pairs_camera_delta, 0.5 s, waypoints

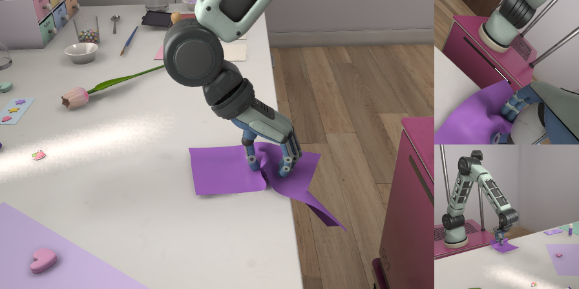R 81 30 749, 4 86 51, 100 -1 -5, 28, tips 13 19 104, 17 59 105, 4 59 105, -10 56 102, -23 58 92. Camera 1182, -4 -84 -54

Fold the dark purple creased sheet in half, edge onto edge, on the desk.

position x=+9 y=+3 z=+2 rotation rx=+0.0 ry=+0.2 rz=-0.2 grip=-1 thumb thumb_x=+0 thumb_y=+1 thumb_z=+0 index index_x=+0 index_y=+2 index_z=+0 middle middle_x=+0 middle_y=+0 middle_z=+0 ring ring_x=+0 ring_y=+0 ring_z=+0 little little_x=+0 little_y=-1 little_z=+0
